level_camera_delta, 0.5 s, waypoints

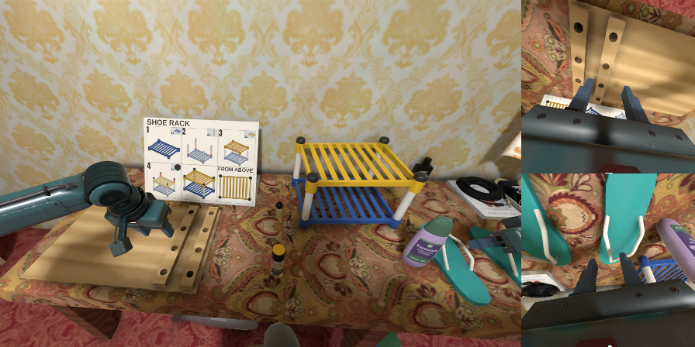R 571 471 327, -12 88 46, -97 -1 -23, 38. L -255 432 332, 2 96 27, -100 0 7, 50. Base. Camera 564, 0 60 80, 100 0 0

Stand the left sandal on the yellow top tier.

R500500500 L495469474499500500500 B500500500
